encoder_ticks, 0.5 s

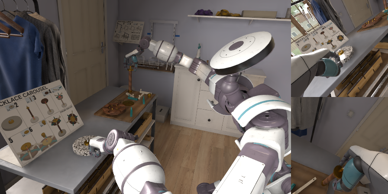R joints 123 88 -66 78 75 -74 16, 662 -834 1032, 1 0 -100, 89 -45 1, 39, tips 22 17 153, 22 98 155, 8 54 93. L joints 109 53 -80 119 51 -47 38, 741 70 829, 20 -16 -97, -77 59 -25, 0, tips 45 -96 117, 40 -139 149, 7 -49 81. Torso joints 286. Base. Camera 538 864 1469, 0 -93 -37, -100 -1 4
3443,3051,1293,2940,2907,1208,2229,39,22,17,153,22,98,155,8,54,93,3285,2653,1142,3398,2627,1514,2479,0,45,-96,117,40,-139,149,7,-49,81,286,0,0,2048

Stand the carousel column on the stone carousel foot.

3442,3044,1293,2931,2905,1204,2226,31,22,23,153,22,91,155,8,54,92,3291,2642,1132,3386,2643,1493,2467,0,45,-96,117,40,-129,152,7,-50,81,286,0,0,2048
